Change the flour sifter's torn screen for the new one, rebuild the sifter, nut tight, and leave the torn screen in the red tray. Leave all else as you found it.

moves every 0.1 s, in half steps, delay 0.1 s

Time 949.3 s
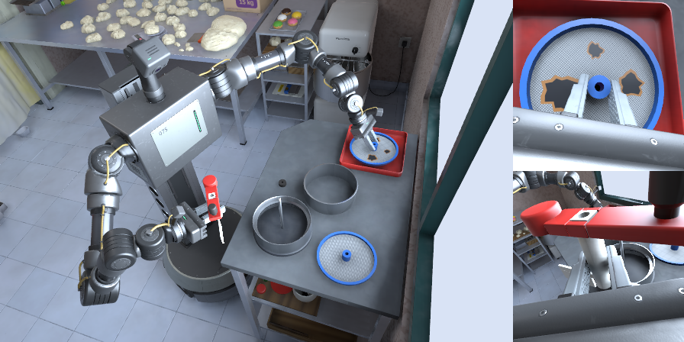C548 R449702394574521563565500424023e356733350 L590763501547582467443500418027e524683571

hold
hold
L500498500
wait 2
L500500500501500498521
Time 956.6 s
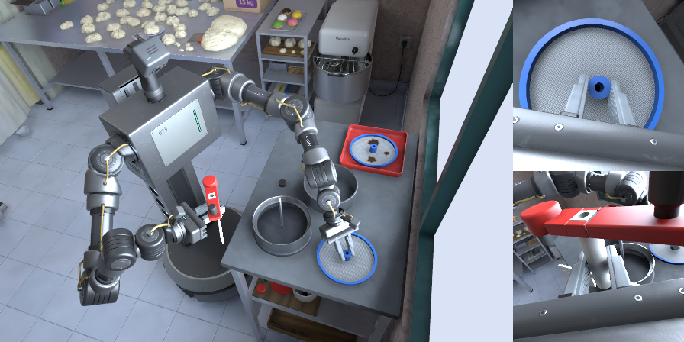C548 R449702394574521563565500424023e356733350 L542765381525582448410500457026e510689475

L492436505
L486412512500504500500
L478394522500506500500e514420534
L469386533500508500500e516412547
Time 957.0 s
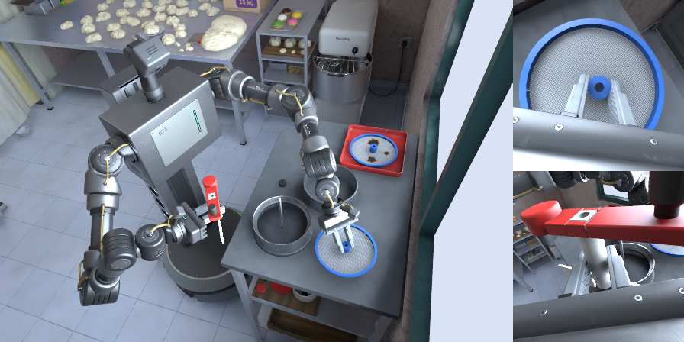C548 R449702394574521563565500424023e356733350 L541751383524582448409500458026e512681478

L457384540500510500500e515412553
L447388545500514500500e513418559
L439394552502516501500e510422562
L429406556501516503500e508430565
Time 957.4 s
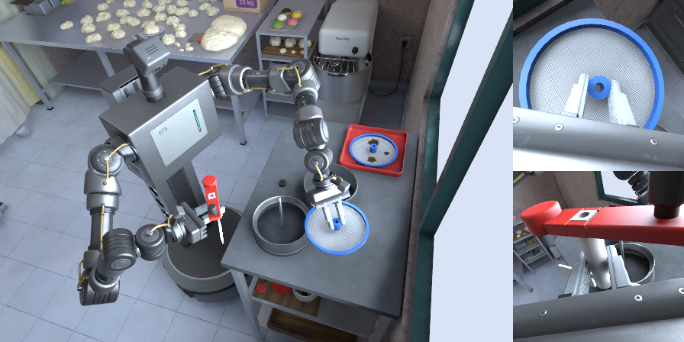C548 R449702394574521563565500424023e356733350 L532729391521582446406501465026e515664488

L418416558501514503500e502436562
L407438558502514501500e499446553
L397454555500514500500
L391478549500514500500
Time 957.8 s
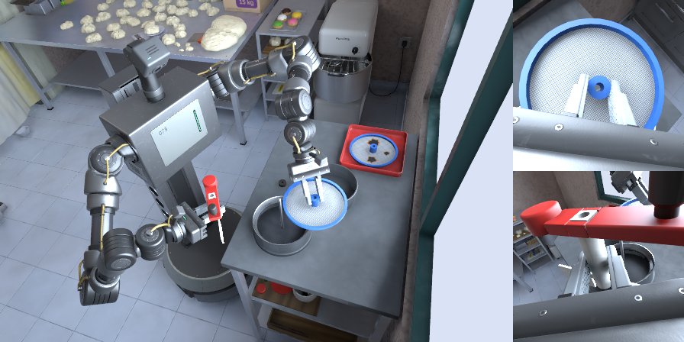C548 R449702394574521563565500424023e356733350 L515714402515582444403500475026e516651500

L393498543502512501500
L409514532502508501500
L428522522
L455522513
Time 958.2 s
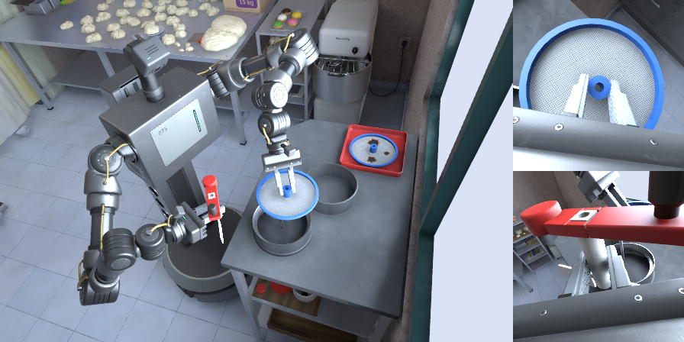C548 R449702394574521563565500424023e356733350 L496713410511582443402501481026e515647504

L474516508
L488508504
L496502502
hold
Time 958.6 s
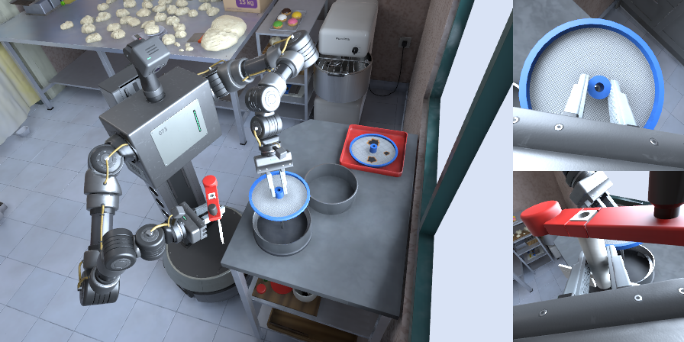C548 R449702394574521563565500424023e356733350 L491716412511582444402500481026e515647502

hold
L500502500
L500506500
L500512500
L500518500
L500522500
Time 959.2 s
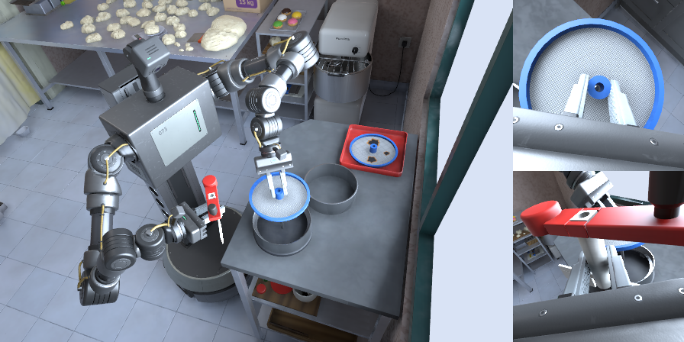C548 R449702394574521563565500424023e356733350 L491717411511582444402500481026e515648502

L499522502e502508497
L499516502
L499510502
L500506500
